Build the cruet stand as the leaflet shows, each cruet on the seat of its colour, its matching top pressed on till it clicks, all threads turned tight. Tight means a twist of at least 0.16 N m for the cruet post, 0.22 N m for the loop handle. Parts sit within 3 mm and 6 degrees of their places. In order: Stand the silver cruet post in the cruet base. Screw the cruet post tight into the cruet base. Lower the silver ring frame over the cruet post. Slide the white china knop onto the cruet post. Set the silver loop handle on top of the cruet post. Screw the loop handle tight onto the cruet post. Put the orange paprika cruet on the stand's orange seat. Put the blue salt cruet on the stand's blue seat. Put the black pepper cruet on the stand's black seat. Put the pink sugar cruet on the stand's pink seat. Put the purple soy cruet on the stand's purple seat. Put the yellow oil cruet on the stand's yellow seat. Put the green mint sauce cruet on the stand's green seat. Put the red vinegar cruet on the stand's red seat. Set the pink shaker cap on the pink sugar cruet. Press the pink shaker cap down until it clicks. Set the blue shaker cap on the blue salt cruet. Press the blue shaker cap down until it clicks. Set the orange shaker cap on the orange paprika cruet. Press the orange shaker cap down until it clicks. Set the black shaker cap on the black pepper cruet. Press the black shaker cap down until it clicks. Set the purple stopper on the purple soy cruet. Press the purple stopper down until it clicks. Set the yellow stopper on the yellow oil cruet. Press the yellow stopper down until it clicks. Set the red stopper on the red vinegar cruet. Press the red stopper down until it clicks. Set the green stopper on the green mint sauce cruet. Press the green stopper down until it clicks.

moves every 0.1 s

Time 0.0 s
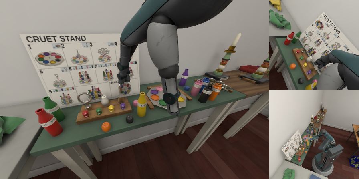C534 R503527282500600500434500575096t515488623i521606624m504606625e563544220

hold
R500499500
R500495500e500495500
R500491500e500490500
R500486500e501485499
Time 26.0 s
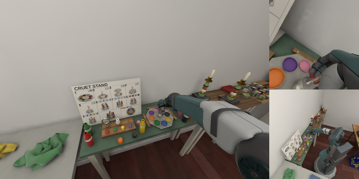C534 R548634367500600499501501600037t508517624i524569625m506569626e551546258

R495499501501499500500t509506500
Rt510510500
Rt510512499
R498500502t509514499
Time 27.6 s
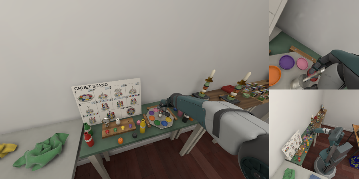C534 R551633367500600499502501600032t510522624i523568625m506569625e552546257

R473499502501494500500i500501500m500501500
R471500500501494500500t508504500
R480500489500496500500t510510500
R494500476t506509500
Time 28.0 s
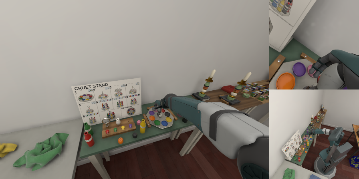C534 R542634364500600500495500600031t516523624i523569625m506570625e551545256

R510499481500502500500t501502500
R523500494500506500500t498500500
R534501498500508500500
R536501496500508500500m499491498
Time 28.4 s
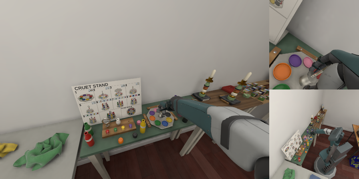C534 R551633361500600501503499600035t515525624i525577626m507573626e552544251

R523500508t500499500m499492498
R505500522499500500500t500499500i499491499m500498500
R488501521499497500500i500497499m500501500
R478501510500495500500
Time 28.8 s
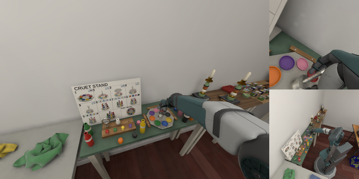C534 R551634367500600499502501600033t509521624i524568625m506569625e552546257

R472499502501494500500i500501500m500501500
R470500499501494500500t511504501
R479499487t516508501
R493500477t512511499
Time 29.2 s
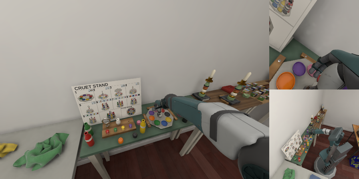C534 R542634364500600500495500600031t516523625i524570625m506570625e551545255

R511500482500503500500t502503499
R524500495500505500500t498500500
R534501498499508500500
R536500496499508500500m498491498
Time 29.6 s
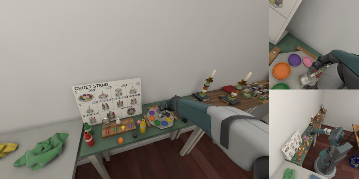C534 R551633361500600500503500600035t516524624i526578626m507572625e552544251

R522500508t499499500i498494499m499492498
R504500522500500500500i498491499m500498500
R488501521500497500500i500497500m500501501
R479500509500495500500i500499500
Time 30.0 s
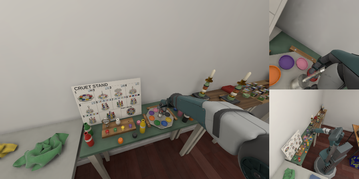C534 R551634367500600500502500600032t511522624i524569625m506569625e552546257

R473499502500494500500i500501500
R470500499500494500500i500501500
R479499487501496500500t514508501
R493500477t510511500
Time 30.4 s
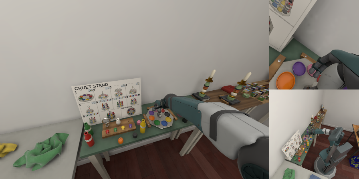C534 R542634364501600500495500600032t516523625i524570625m506569626e551545256

R511500481500503501500t502503500
R523500494500506501500t498500500
R534501498499508500500
R535500495499507500500t498499500m499490497
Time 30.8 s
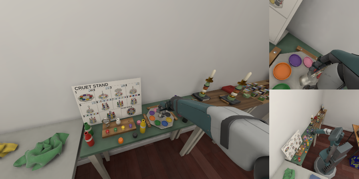C534 R551633361500600500503500600035t516525625i526577626m506572626e552544251

R512502502499499498500m500491497
R487505510500490495500i498490499m500498499
R482505510501484491500i499491499m500501501
R490501503502482488500
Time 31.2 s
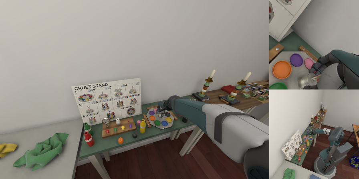C534 R549635364509600502487499599029t515524625i523568625m506569625e552545254

R495500499503480486500i500500499
R496501499504478485500i501502500m500501500
R497501498504480485500
R498500498505484488500
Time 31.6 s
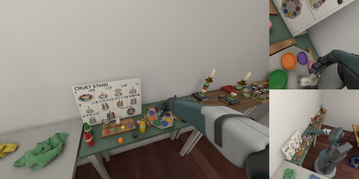C534 R548635364527596511462500592030t515524625i524569625m506570625e551545253

R499500499503491493500i500501500
R499500500
hold
hold
Rt500506500i500496500m500495500
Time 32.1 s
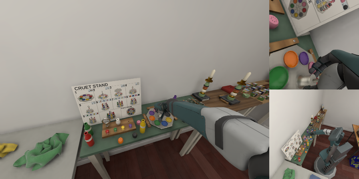C534 R548635364531594516454500589031t515524625i524570625m506570625e551544252

hold
Rt500501500i500496500m500495500
Ri500496500m500499499
Ri500496500m500500499
Ri500496500
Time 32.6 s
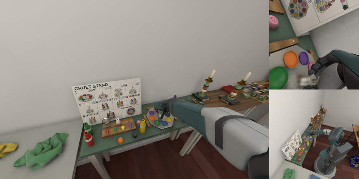C534 R548635364531594516454500589026t515525625i524564626m506567625e551544252

Rt501509498i499498499m500496499
Rt502523493i498492497m499490497
Rt503528490i498489496m499487495
Rt502527491
R500499500500501501500i498488496
